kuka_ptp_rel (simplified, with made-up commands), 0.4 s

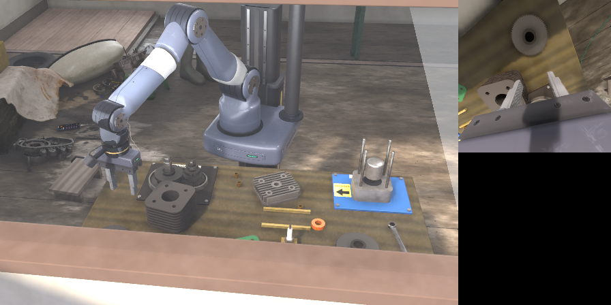R joints 14 47 63 0 71 -14, 593 -136 126, -1 0 -100, 0 -100 0, 54. Torso joints 504. Base. Camera 1474 539 961, -76 -32 -56, -37 93 -2

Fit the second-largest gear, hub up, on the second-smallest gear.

PTP_REL {A1 -0.85, A2 14.23, A3 -20.39, A4 0.01, A5 6.15, A6 0.84}
